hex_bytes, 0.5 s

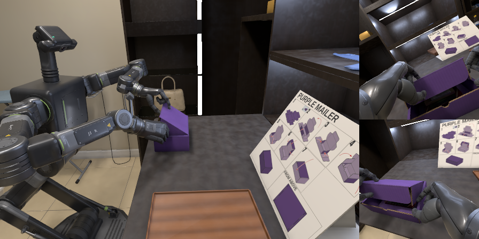R -95 403 817, 6 71 71, 100 0 -8, 10, tips 17 28 124, 16 63 124, 7 43 73, -10 41 65, -22 39 59. L -86 351 968, 48 84 -26, -86 50 2, 19, tips 15 -24 124, 15 -72 125, 6 -44 69, -10 -41 62, -21 -40 56. Base. Camera 484, -2 39 92, 100 4 0

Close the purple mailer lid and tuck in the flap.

800800800800800800DE98008008008008008008008008008008008008008008007E38DD8829A480286AF898008008008028127FE8007FB7F47F48017F37FD8007F3800800800
